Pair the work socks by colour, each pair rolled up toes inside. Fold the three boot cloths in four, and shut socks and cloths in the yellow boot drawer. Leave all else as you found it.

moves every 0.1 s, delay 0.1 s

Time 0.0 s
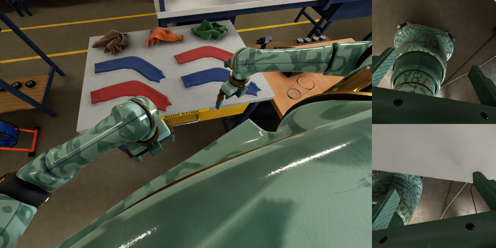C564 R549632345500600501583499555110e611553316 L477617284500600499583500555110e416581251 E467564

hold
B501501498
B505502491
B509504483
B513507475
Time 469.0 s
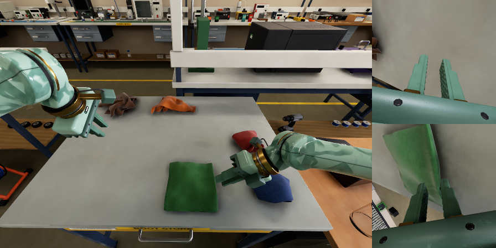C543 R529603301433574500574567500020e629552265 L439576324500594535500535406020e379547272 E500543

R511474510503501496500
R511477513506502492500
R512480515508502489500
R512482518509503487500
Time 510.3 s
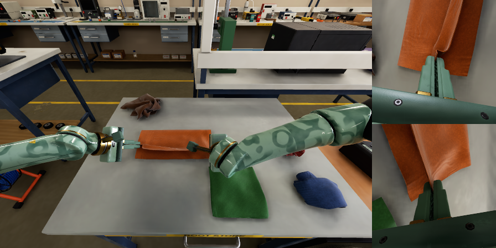C543 R526610334500574567500433574002e593540298 L455609336551569552501560420002e374552262 E500543

hold
hold
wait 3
R500500497501500500500 L500500497501500500500
R500500494502500500500 L500500494
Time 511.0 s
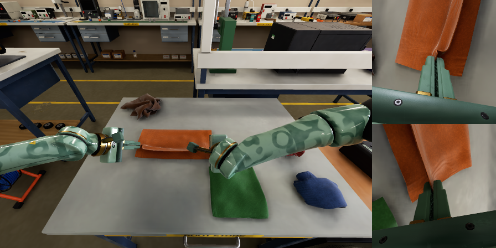C543 R526610334500574567500433574002e593541298 L455609336551569552501560420002e374552262 E500543

R500499492503499500500 L500500492502500500500
R500499493503499500500 L500500492
hold
R500500498 L500500498500501500500
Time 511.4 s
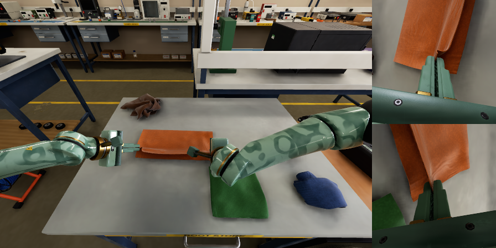C543 R526610331499572569499431572002e593542298 L455609333551568553501562421002e373553260 E500543

hold
L500499500
hold
hold
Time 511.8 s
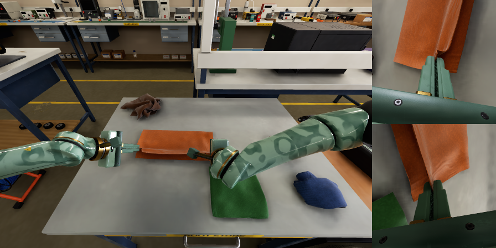C543 R526610331499572570499430572002e593542298 L455609333551568553500562421002e373553260 E500543

hold
R500499500500500500518 L500499499500500500518
hold
hold
hold
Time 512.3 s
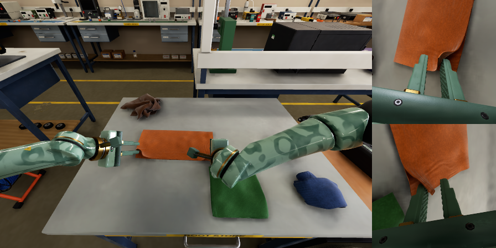C543 R526610331499572569499431572020e593542298 L455609333551568553500561421020e373552260 E500543

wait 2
R501498492 L499497493
R501494485500501499500e497493502 L497493485
R500486480498501499500 L494487480500499501500
R500480479496501500500 L491481480499498502500
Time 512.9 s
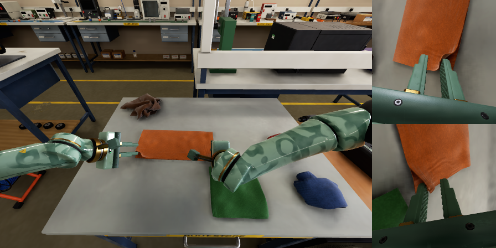C543 R526609328500572569499431572020e592541298 L454608330551568553500562421020e371552257 E500543

R500475482493501500500 L489476485498497503500
R500472487490501500500 L488474490498496505500
R499477492490505502500 L488478496498496505500
R499484497491509505500 L489483499499496505500
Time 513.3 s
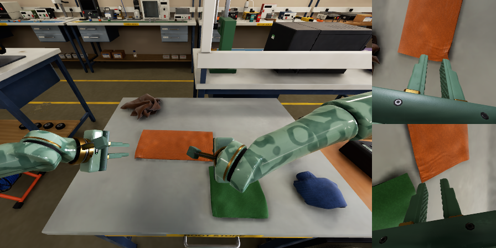C543 R526599320500578562500438578020e593532298 L450599323546571554501560420020e368547251 E500543

R497489502492512506500 L491487502499497505500
R495491505492514506500 L492489503500497504500
R493492507493514506500 L493491504500497504500
R492493509493513506500 L493492504500497504500
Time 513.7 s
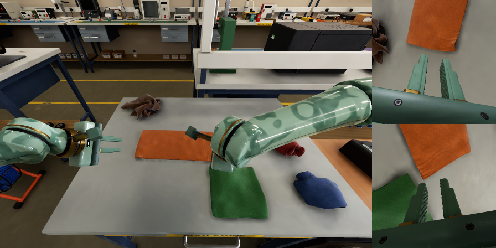C543 R525593320503586551519449584020e592526297 L446592324538574555501559419020e367544250 E500543

R491494510493514507500 L494492505500497504500
R490495511494514507500 L495493505500497503500
R488495512494514507500 L494494506500498504500
R487496513493513506500 L494494506500498504500
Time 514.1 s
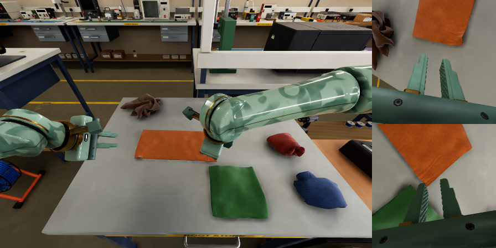C543 R520591326504592540544462582020e588524299 L442589326530577556501559419020e368543252 E500543

R488497512493513506500 L494494505500497504500
R488497511493514507500 L494494505500497504500
R487498511494514507500 L494494506500497504500
R487499511494514506500 L494494506500497504500
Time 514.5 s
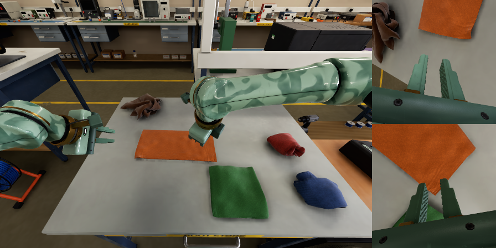C543 R515590330502595530560475576020e584524300 L440587328524578557500559419020e369542254 E500543

R488500510495514504500 L493494506501497504500
R489500509495515503500 L493494505501497503500
R489501508496516503500 L493494505501497503500
R489502508496516502500 L493493506501498504500
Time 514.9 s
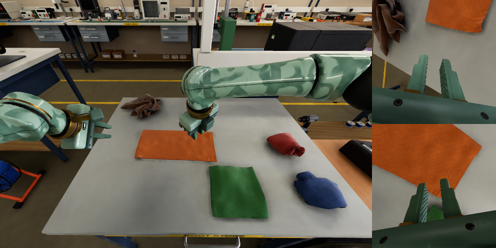C543 R510590335502598521577485562020e577524302 L437585331518579559501559420020e369541256 E500543

R488503509496516502500 L494493506501498504500e502494505
R487503509496516502500 L493493507501497503500
R487504508496515502500 L493494507500497503500
R486505508496515502500 L493494506500497503500
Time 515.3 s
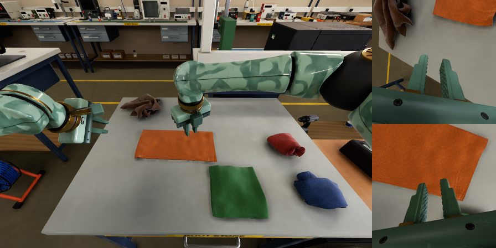C543 R505591338503599514590492542020e569525303 L434582334511579560501560420020e370539257 E500543

R486506508496516502500 L493495506501497504500
R485506508496516502500 L493495507501498504500
R485507508496516502500 L493494507501498503500
R485508508496515502500 L493494507501497503500
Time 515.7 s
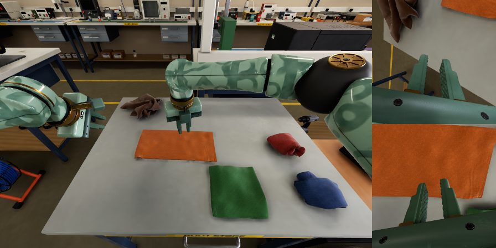C543 R498594343503600505599497517020e557528303 L431579337504579561500561421020e371538260 E500543

R488506506497512502500 L495496505501498503500
R492504504498508502500 L497497504500499502500
R496502502500504501500 L498498502500499501500
hold
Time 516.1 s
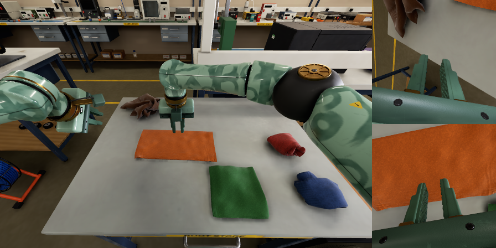C543 R493597345500600500600500501020e551531303 L428578340500579561500561421020e372537261 E500543

hold
hold
R500503498500500500536
R498508497500501500500
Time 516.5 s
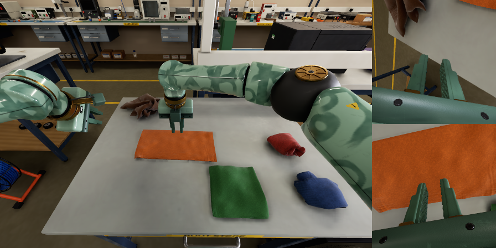C543 R493597345500600500600500500020e551531303 L428578340499579562501562421020e372537261 E500543

R497513496
R497516496500501501500
R498518497500501501500
R499519498
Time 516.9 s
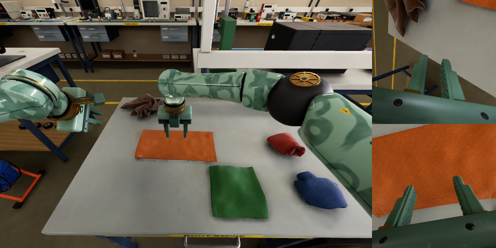C543 R492603344500600500600500499056e551534303 L428578340499579562501562421020e372537261 E500543

R499518499500501500500
R500517499
R500514500
R500510499
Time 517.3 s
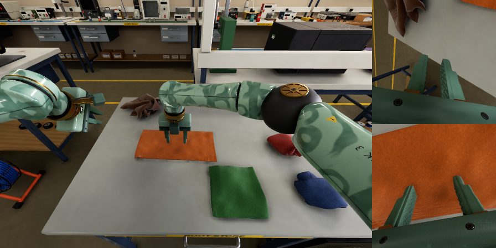C543 R492611343500600500600500497056e550539303 L428578340499579562501562421020e372537261 E500543

hold
hold
R500500500
R500500500
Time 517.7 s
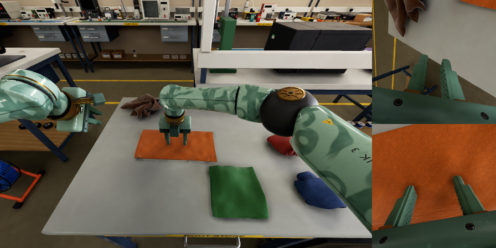C543 R491613343500600500600500497056e549541303 L428578340499579562501562421020e372537261 E500543

hold
R501500499
R501501499
R500502500
R500502500
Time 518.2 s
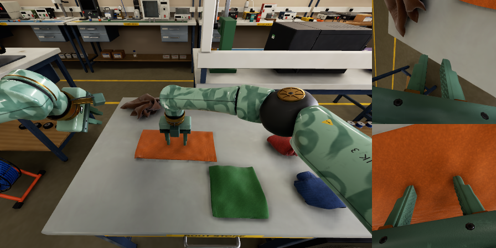C543 R491614343500600500600500497056e549541303 L428578340499579562501562421020e372537261 E500543

R500502499
R500502499
R500503499
hold
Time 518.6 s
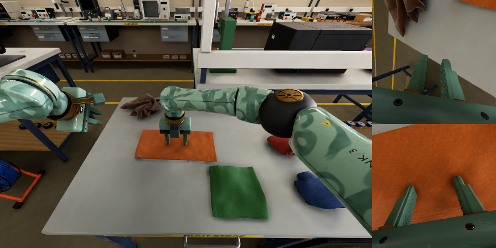C543 R491615344500600500600500497056e549542303 L428578340499579562501562421020e372537261 E500543

R500503499
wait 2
R500503499500500500493
hold
R500502499
R500502500500500500493
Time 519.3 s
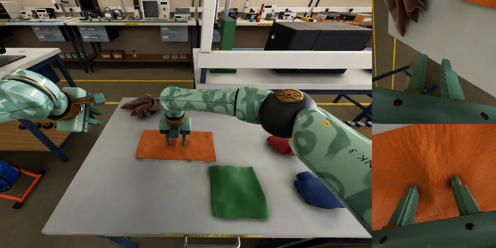C543 R491615344500600500600500497049e549542303 L428578340499579562501562421020e372537261 E500543

hold
R501502499500500500493
hold
R500502500500500500493
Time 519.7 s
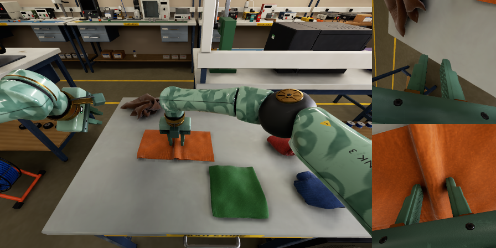C543 R491615344500600500600500497035e549542303 L428578340500579562501562421020e372537261 E500543

hold
R500503500499500500493
hold
R500502499500500500493
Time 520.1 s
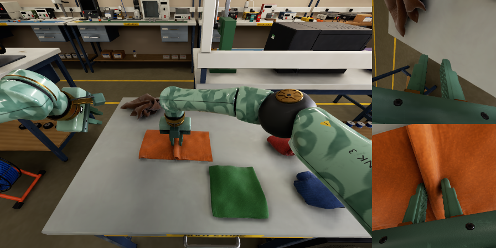C543 R491615344500600500600500497022e549542303 L428578340499579562501562421020e372537261 E500543

hold
R501502500500500500494
hold
R501502499500500500495
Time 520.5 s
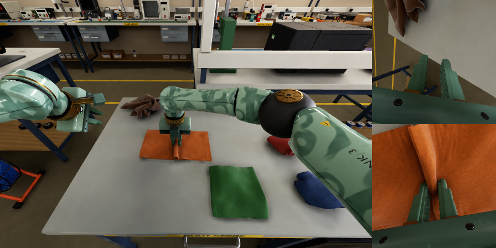C543 R491615344500600500600500498013e549542303 L428578340499579562501562421020e372537261 E500543

hold
R500502500500500500495
hold
hold
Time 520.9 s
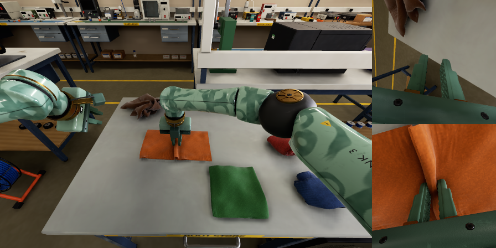C543 R491615344500600500600500497013e549542303 L428578340499579562501562421020e372537261 E500543

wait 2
R501497500 L500500502
R501490500 L500501504501500500500
R500482500 L500501506
R500477499 L500501507502500500500
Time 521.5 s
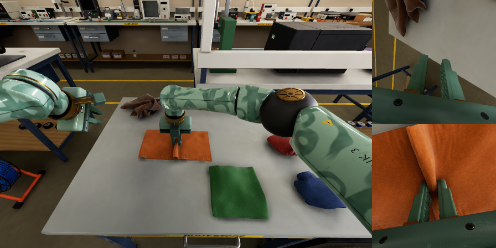C543 R491612344500600500600500498012e550539303 L428578341500578562501562422020e372538262 E500543

R500475499 L500502508
R500476498 L500502508501500500500
R499476498 L500501507501500500500
R499475497 L499501507502500500500
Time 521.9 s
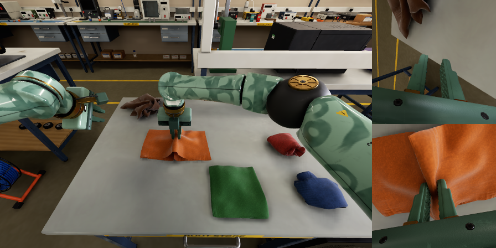C543 R491602343500600500600500498012e551533303 L428579345500577563501563423020e373539263 E500543

R498475496 L499502507
R498476496 L500502507501500500500
R497477494 L500501507502500500500
R497477493 L500501508
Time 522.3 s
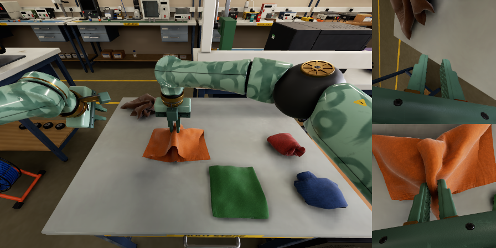C543 R490591342499600500600501498012e552527303 L428580348500576565501565424020e374539265 E500543

R495478490 L500502508501500500500
R494480487 L499502507501500500500
R493483485 L499501506
R492484483 L500501505502500500500
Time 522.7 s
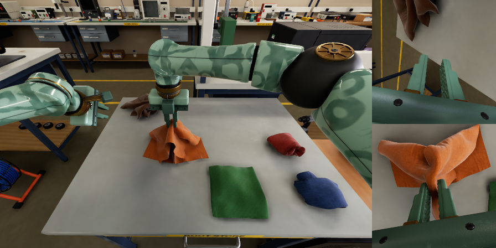C543 R488582337500600500600501498012e552521302 L427581352499575566501566425020e375540266 E500543

R491486481 L500501505
R490487480 L500500505
R490489480e496486495 L500500505501500500500
R490491480 L500501505
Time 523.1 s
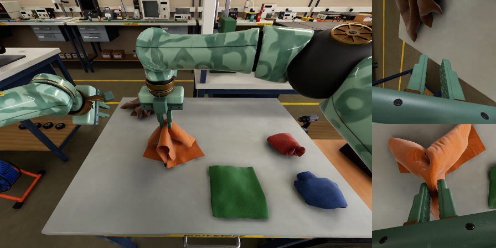C543 R485577330500600500600500498012e551517300 L427582354500574567501567426020e375541267 E500543

R490494479 L500501505501500500500
R490496478 L500501505
R490497478 L500501506501500500500
R490498477 L500501506502500500500
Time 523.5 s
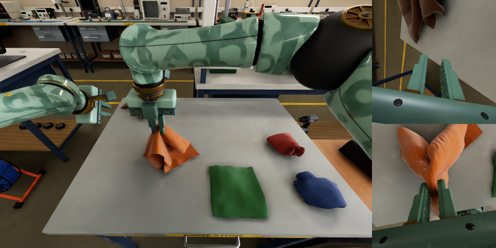C543 R480574320500600500600500498012e549512298 L427583357500573568501568427020e376542269 E500543

R490500477 L500501505
R490500478 L499501505
R490500478 L499501505501500500500
R490500477 L500500505
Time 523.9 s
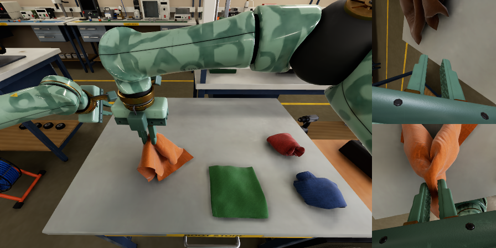C543 R475574311500600500600500498012e546510297 L427584360499572569501569428020e377542270 E500543

R490501477 L500500505501500500500
R490502479 L500501505
R492502483 L500501504501500500500
R495501488 L500500502
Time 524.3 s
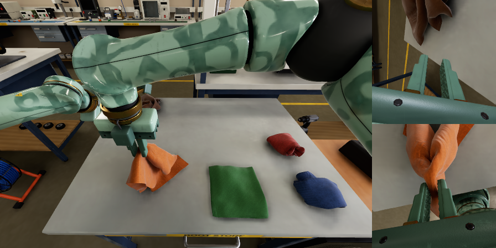C543 R471575302500600500600500498012e543508296 L427585362500571570501570429020e378543271 E500543

R498500493
hold
hold
hold
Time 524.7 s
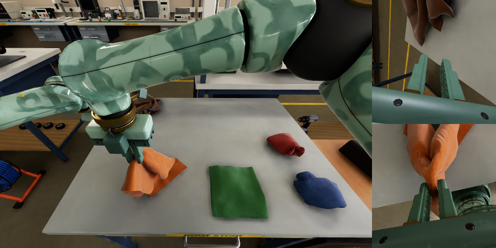C543 R470575299499600500600501498012e541508295 L427585363500571571501571429020e378543271 E500543

hold
hold
R500499500500500499500
hold
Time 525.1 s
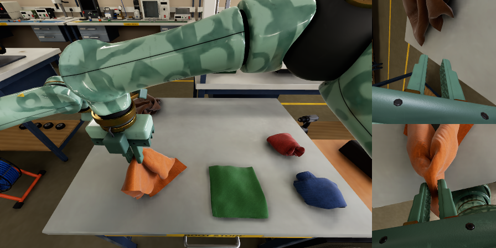C543 R470575299500600500600500498012e541508295 L427585363500571571501571429020e378543271 E500543

hold
hold
R501500499
hold
